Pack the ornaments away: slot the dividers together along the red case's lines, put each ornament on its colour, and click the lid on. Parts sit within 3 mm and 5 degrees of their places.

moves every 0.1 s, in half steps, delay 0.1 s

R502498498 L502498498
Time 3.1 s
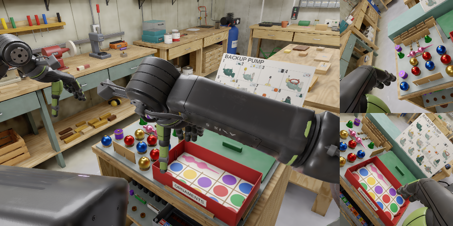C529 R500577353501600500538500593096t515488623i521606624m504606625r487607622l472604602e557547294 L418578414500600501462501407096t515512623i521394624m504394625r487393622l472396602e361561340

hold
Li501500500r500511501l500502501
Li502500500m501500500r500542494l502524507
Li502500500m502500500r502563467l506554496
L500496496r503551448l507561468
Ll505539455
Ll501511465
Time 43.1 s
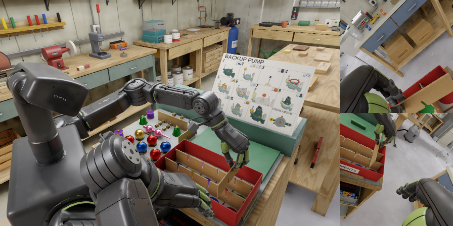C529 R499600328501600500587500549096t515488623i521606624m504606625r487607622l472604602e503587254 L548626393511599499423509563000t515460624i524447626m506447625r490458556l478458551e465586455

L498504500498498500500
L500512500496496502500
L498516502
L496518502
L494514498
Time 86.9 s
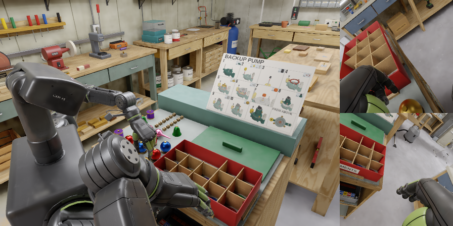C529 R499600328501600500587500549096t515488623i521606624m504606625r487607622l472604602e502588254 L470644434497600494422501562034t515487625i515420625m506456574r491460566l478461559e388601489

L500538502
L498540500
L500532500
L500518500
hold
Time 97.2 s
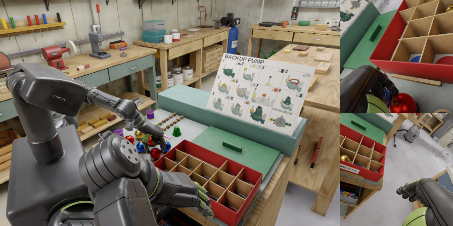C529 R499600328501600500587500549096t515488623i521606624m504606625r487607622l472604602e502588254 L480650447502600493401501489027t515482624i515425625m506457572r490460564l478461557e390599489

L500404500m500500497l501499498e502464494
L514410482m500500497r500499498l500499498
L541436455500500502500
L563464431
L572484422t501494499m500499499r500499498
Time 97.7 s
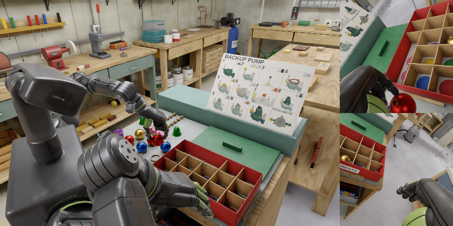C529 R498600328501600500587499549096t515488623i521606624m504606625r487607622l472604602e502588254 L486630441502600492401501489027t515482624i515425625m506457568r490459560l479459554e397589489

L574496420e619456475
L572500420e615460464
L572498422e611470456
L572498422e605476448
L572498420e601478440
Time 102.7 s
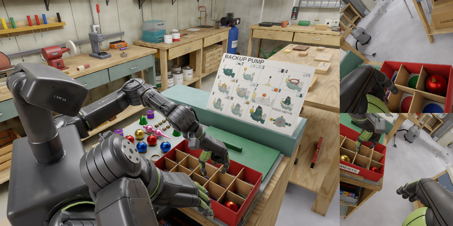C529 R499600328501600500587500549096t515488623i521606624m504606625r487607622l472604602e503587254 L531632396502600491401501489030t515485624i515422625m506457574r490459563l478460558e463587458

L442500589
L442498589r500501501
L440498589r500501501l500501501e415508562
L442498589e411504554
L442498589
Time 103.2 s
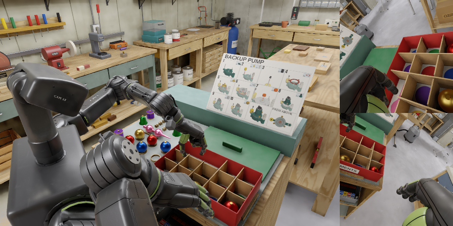C529 R499600328501600500587500549096t515488623i521606624m504606625r487607622l472604602e502588254 L516632420502600492401501489030t515485624i515422625m506457574r490460566l478460559e443591477

L442498589
L442498589
L442500589
L444502589
L444510587500502500500
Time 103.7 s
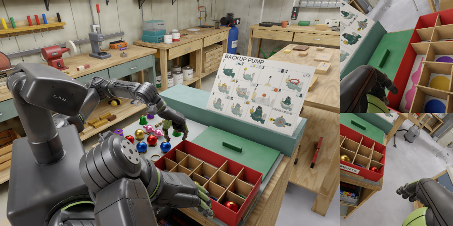C529 R499600328501600500587500549096t515488623i521606624m504606625r487607622l472604602e502588254 L501632444502600492401501489030t515485624i515422625m506457574r490460566l478461559e417595488

L446522585e404520506
L459540565
L477556536
L492550514
L498526502
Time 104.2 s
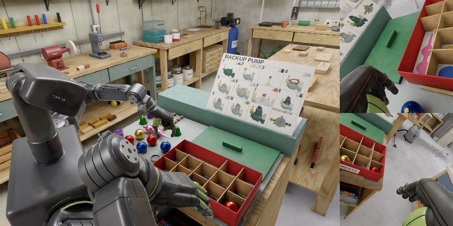C529 R499600328501600500587500549096t515488623i521606624m504606625r487607622l472604602e502588254 L490642461502600493401501489030t515485624i515422625m506457574r490460566l478461559e396601490

hold
hold
L500498500
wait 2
L502498500
hold
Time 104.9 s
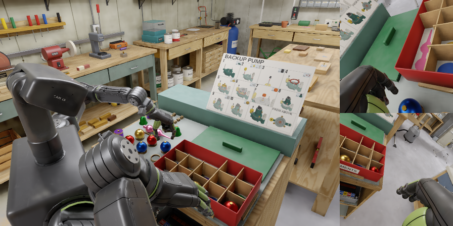C529 R499600328501600500587500549096t515488623i521606624m504606625r487607622l472604602e502588254 L490644461502600493401501489030t515485624i515422625m506457574r490460566l478461559e395603490

hold
L500500500
hold
L500502500t500502500i500498500
L500518500
L498536502i500498500
L498540502
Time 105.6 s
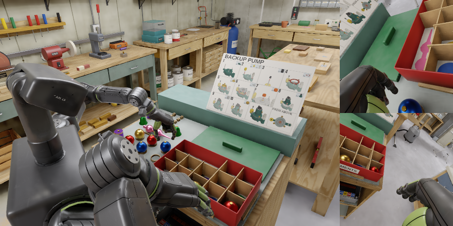C529 R499600328501600500587500549096t515488623i521606624m504606625r487607622l472604602e502588254 L491645461502600493401501489032t515486624i515421625m506457574r490460566l478461559e395603490

L498534502
L500518500
hold
hold
hold
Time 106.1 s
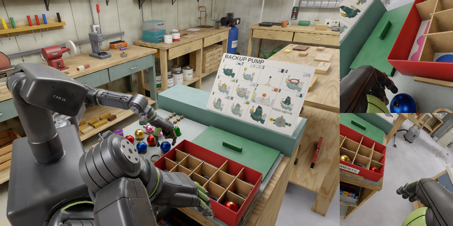C529 R499600328501600500587500549096t515488623i521606624m504606625r487607622l472604602e502588254 L491653461502600493401501489033t515486624i515420625m506457574r490460566l478461559e395605490

Lt500495500i500505500
hold
Lt500495500i500505500
Lt500501500i500505500
Lt500497500
Lt501494499i501506499m500500497r500500497l501500498
L500484500i501504499
L500456500t501492499i501505499m500500497r500500497l501500497
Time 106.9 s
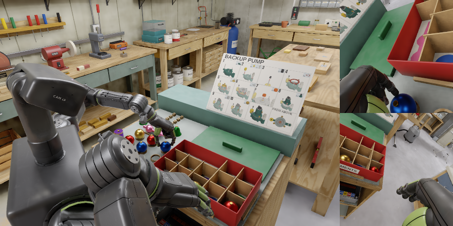C529 R499600328501600500587500549096t515488623i521606624m504606625r487607622l472604602e502588254 L491652461502600493401501489028t515483624i515426626m506457573r490460565l478461559e395605490

L500426500t500493499i500506499m500500497r500500497
L498404500m500500497l500500498e508466498
L516410486m500500497r500499498l500499498e532460499
L547434463
L571464446
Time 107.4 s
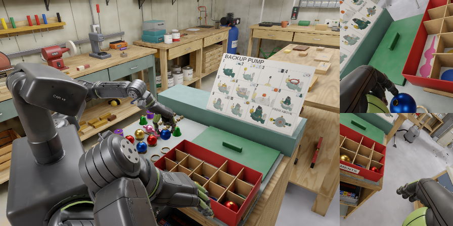C529 R499600328501600500587500549096t515488623i521606624m504606625r487607622l472604602e502588254 L492634460502600493401501489027t515482624i515425625m506457568r490460561l479460555e397599490

L581484438500498502500m500499499r500499498l500500499
L583494436
L583498434
L583500434e599484466
L583500434e597484458
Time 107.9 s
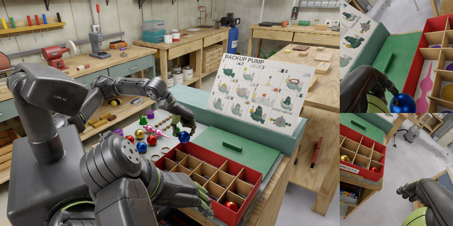C529 R499600328501600500587500549096t515488623i521606624m504606625r487607622l472604602e502588254 L513629444501600492401500489027t515482624i515425625m506456567r490458559l478460554e425594486

L583498434e593488452
L581498436e589492446
L581498436e585494440
L581498434e581496434
L581498434e576496428
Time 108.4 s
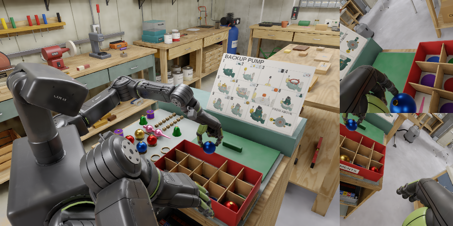C529 R499600328501600500587500549096t515488623i521606624m504606625r487607622l472604602e502588254 L536629425500600492401499489027t515482624i515425625m506456567r490458559l478460554e450590472

L583498436e570496421
L583500436
L583504436
L567526447
L545556465500500496500
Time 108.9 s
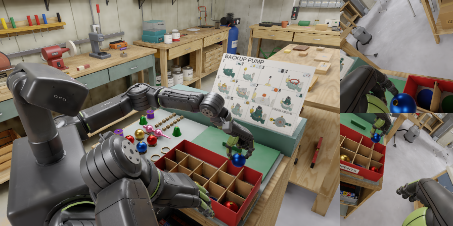C529 R499600328501600500587500549096t515488623i521606624m504606625r487607622l472604602e502588254 L559630407500600491401499489027t515482624i515425625m506456567r490458559l478460554e470590449

L524572485
L508568496
L498546500
L496520502
hold
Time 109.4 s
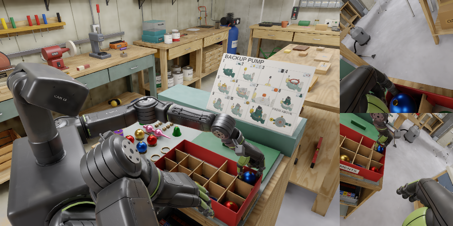C529 R499600328501600500587500549096t515488623i521606624m504606625r487607622l472604602e503587254 L566646402501600491401500489027t515482624i515425625m506456567r490458559l478460554e475600442

Lt499494499i501507499
hold
hold
hold
L494496502
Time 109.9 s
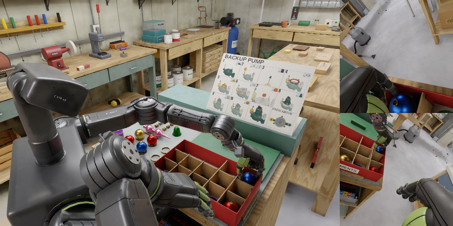C529 R499600328501600500587500549096t515488623i521606624m504606625r487607622l472604602e503587254 L566647402501600492401500489027t514482624i515425625m506456567r490458559l478460554e475600443

hold
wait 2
Lt501495500i501505500
Lt500498500i500502500
Lt500501500i500499500
Lt500502500i500498500
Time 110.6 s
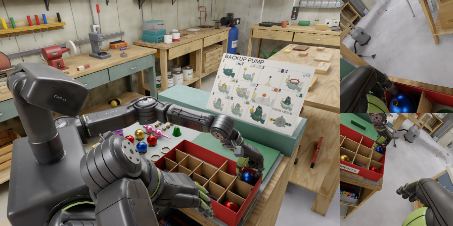C529 R499600328501600500587500549096t515488623i521606624m504606625r487607622l472604602e503587254 L566647402501600492401500489028t514483624i515425626m506456567r490458559l478460554e474600443

hold
hold
L498492500
L496468502e500478496
L488442506i500499500m500501503r500500502l500500502e492464506
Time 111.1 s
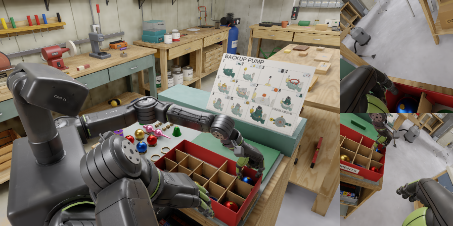C529 R499600328501600500587500549096t515488623i521606624m504606625r487607622l472604602e503587254 L566646402501600491401500489030t514484624i515423626m506456567r490458559l478460554e474600443

L460434521500502500500m500501505r500502503l500500503e479462536
L431442539502506500500t501500500i500499500m500500505r500503504l500500503e461470567
L411464552502506500500i500499500m500500504r500502503l500500503e444478585
L403484556502506502500m500500503e434486587
L401496556502508502500r500500502e428496584
